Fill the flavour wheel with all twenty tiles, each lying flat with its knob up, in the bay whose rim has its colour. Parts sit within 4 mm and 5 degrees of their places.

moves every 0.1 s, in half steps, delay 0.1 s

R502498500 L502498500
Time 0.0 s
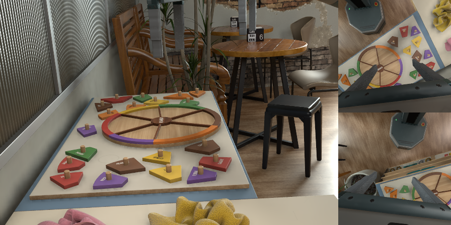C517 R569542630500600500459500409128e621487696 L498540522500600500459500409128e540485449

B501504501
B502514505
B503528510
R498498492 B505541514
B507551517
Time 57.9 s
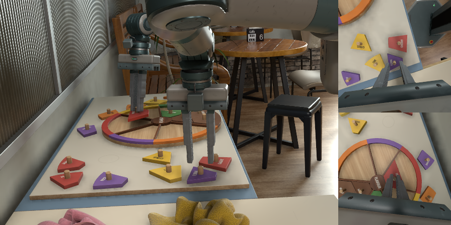C517 R469591564489598481412500547012e542524632 L513595468501600500598499480035e506498389

R504522500498500500500 L502520502
R504530500 L502528502e489512512
R504530500 L502528502
R506524500 L502524502
R508520500 L502520500
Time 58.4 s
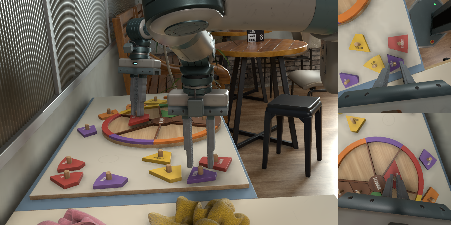C517 R469595564490597480412501547012e542526632 L512599469500600500598500479035e505500391

R510514500 L502514502
R508510500
L502504502
hold
hold
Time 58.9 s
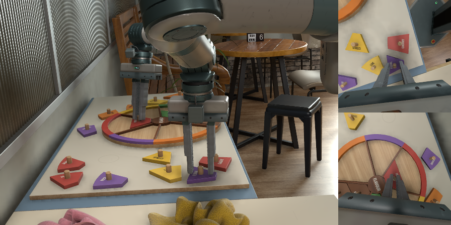C517 R470598564489597480412500548012e543528632 L512602469500600500598500479035e504502391

L502498500
hold
hold
R504500500500498500524 L502498500500500500465
hold
hold
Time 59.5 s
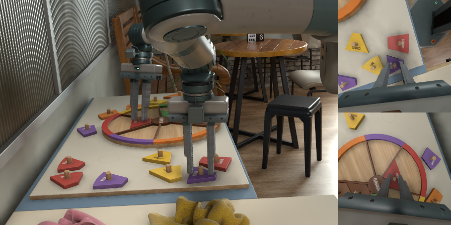C517 R470599564489597480412500547036e543528632 L512602469500600500598500479021e504502391

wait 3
R502496502
R502494502500502500500 L502494500
R502478502e500484502 L502480504
R504454506 L500456508500496500500
R513438519502502500500 L493434526500488500500
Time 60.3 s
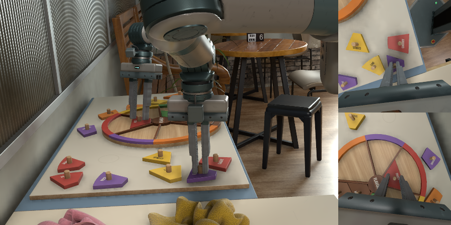C517 R470598564489597480412500547036e543528632 L512602469500600500598500479011e505501391

R530438539504502498500 L482424553500474500500e482444543
R547452564506504496500 L466428587500456500500
R564472589508506494500 L453442618500440500500
R573486605510506492500 L444458642500430500500
R581496612510508492500 L439476653500424500500e441474656
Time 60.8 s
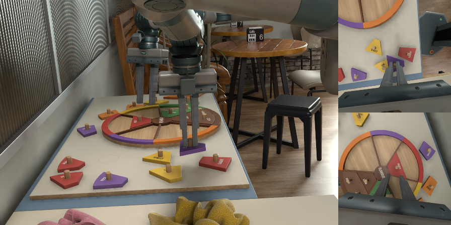C517 R477588575490598484413500550036e548521639 L506588482500600500600500504011e500492401

R583498614512508493500 L437488657500422502500
R585498616512508493500 L437494657502420502500
R585498616512508491500 L437498657502420502500
R583498616512506491500e576486553 L437498655502420502500
R583502614512506491500e580488552 L435500655502422502500
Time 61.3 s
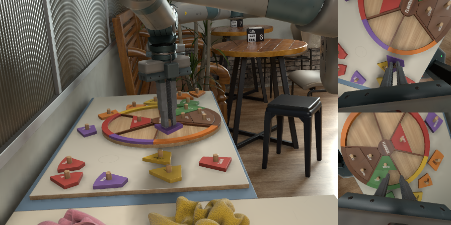C517 R493588598494600492416500554036e563519653 L494586513501600499584500554011e490489431

R583510614510506492500e584490550 L435498655502428502500
R579520606510506492500 L440504645502438502500
R570526593 L446514628502450502500
R553530570506504494500 L458522598502466504500e503526604
R536532548 L471530565502480502500
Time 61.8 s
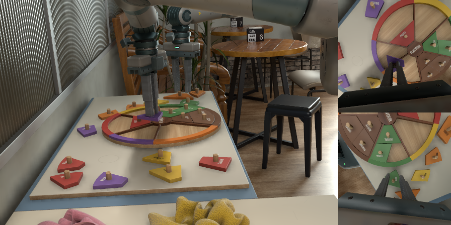C517 R508591619499600498418500557036e580517663 L482587542502600499552500585011e488492460

R521526525 L480526535502490502500
R512518511 L489520514502496502500
hold
hold
L502498498
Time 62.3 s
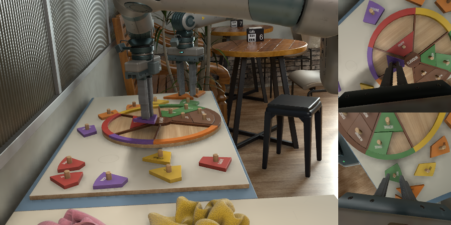C517 R511596624500600500419500558036e585519665 L478592549500600500547500588011e488496469

hold
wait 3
R500496494 L500498496
hold
L500498494
hold
